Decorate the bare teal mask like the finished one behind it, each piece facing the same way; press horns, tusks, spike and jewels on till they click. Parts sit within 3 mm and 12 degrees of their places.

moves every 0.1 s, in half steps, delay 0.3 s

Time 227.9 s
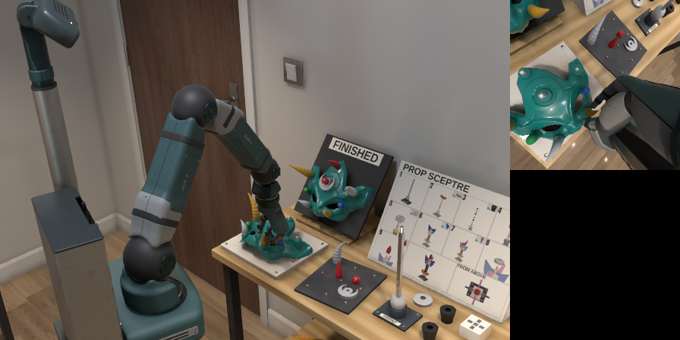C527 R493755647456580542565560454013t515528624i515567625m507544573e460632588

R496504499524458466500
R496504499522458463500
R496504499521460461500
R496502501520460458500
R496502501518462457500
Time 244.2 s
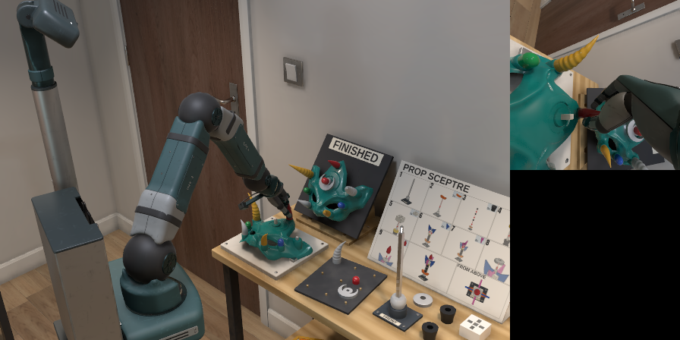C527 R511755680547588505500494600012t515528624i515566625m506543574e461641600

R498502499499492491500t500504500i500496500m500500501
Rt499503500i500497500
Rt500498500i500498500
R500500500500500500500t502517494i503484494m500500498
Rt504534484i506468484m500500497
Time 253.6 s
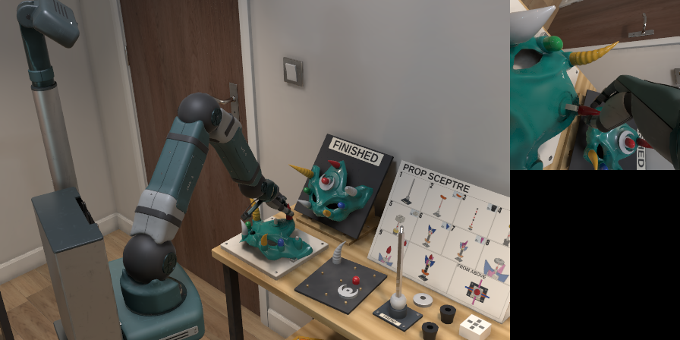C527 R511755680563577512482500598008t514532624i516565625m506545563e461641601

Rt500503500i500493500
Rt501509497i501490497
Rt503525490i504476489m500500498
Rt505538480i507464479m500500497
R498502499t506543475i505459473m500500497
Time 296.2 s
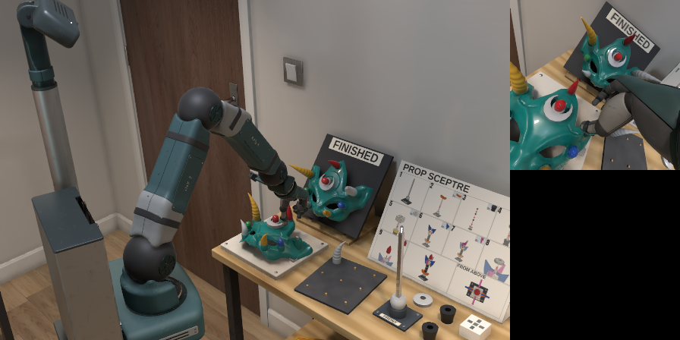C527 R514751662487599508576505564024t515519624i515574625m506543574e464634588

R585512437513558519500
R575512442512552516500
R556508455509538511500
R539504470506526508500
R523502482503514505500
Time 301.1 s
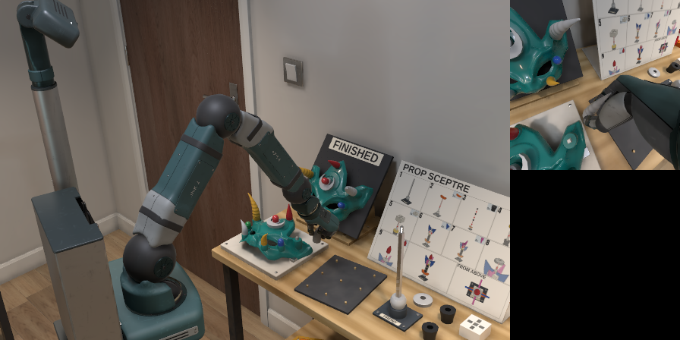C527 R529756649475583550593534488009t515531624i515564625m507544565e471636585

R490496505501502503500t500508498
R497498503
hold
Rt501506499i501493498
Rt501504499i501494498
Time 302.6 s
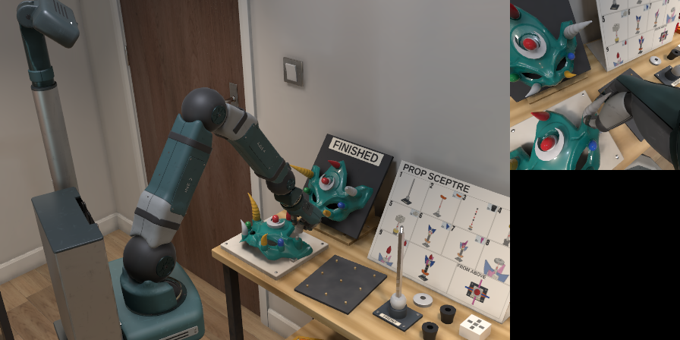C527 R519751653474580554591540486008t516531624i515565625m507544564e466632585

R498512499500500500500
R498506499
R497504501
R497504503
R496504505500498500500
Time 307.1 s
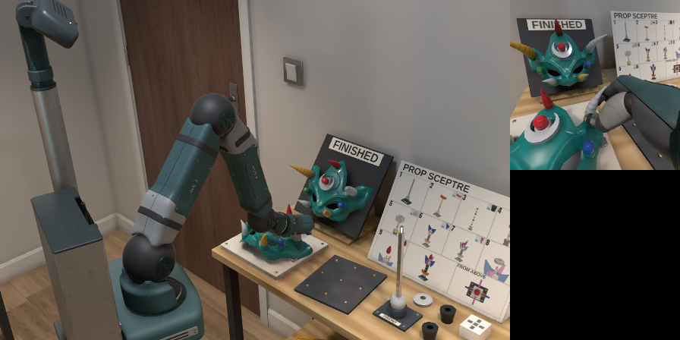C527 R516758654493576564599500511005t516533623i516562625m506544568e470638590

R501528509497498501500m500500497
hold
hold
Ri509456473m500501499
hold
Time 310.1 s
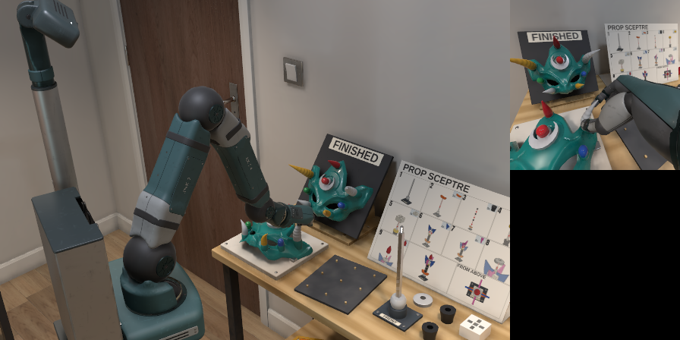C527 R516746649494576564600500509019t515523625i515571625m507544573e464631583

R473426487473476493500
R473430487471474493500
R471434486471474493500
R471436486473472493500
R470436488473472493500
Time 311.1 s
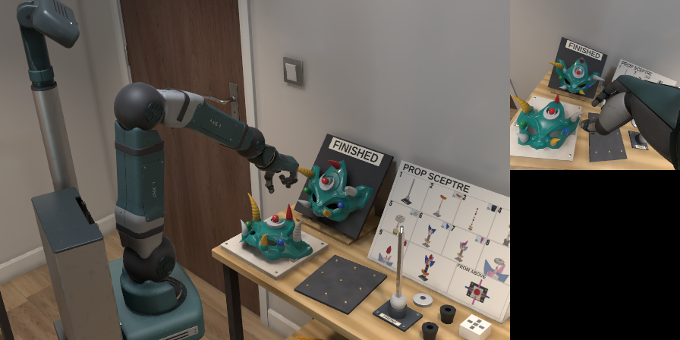C527 R505711640487596527590500544021t515522625i515572625m507544574e437617555

R470444488476470497500
R470452488478468497500
R470474488478468495500
R472502489480470498500
R481550494485478500500
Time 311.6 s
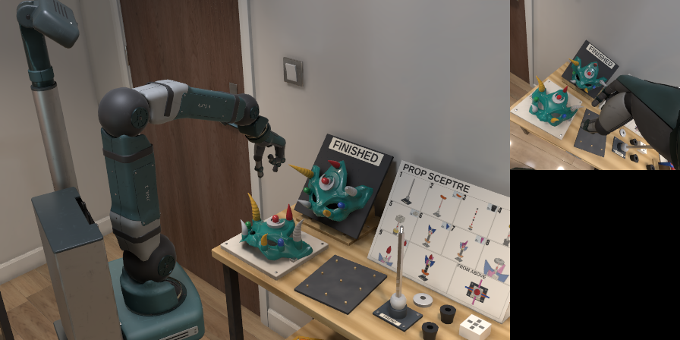C527 R497696635488599502575508566021t515522625i515572625m507544574e430617548

R490592499492488499500
R496608501
R498600499
R498576499
R498552499
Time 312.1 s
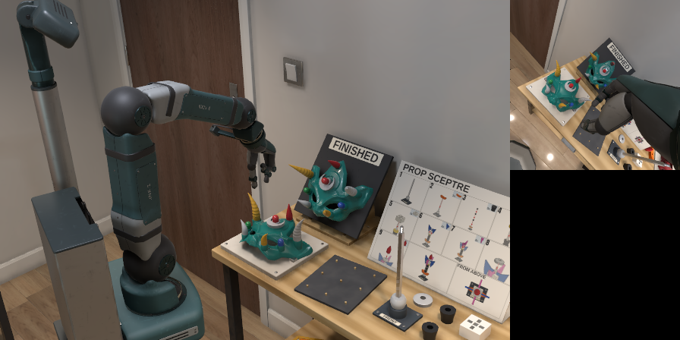C527 R493706633491599487561516578021t515522625i515572625m507544574e431617549

R500528500
R500512500
R500504500
hold
hold
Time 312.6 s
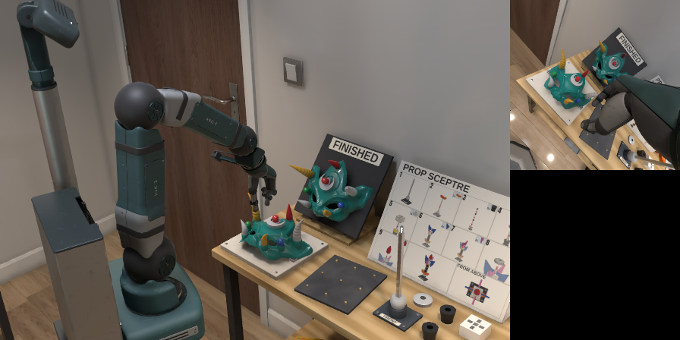C527 R492721633491599488561516578021t515522625i515572625m507544574e437617556

hold
hold
hold
hold
hold
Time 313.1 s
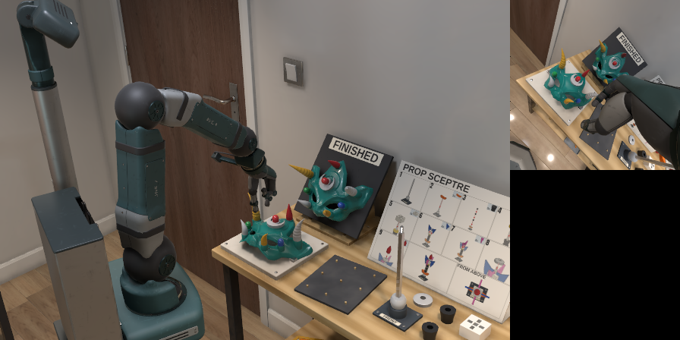C527 R492721633491599488561515578021t515522625i515572625m507544574e437617556

hold
hold
hold
hold
hold
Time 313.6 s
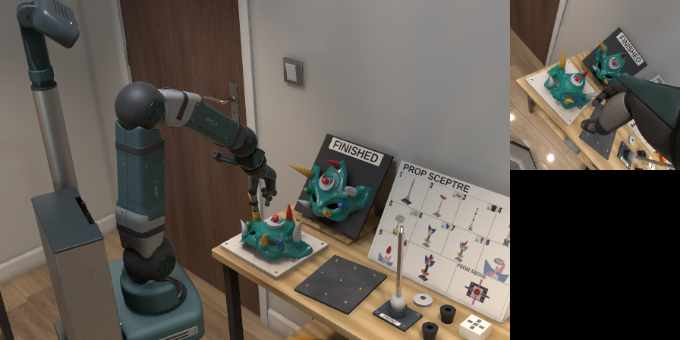C527 R492721633491599488561515578021t515522625i515572625m507544574e437617556

done
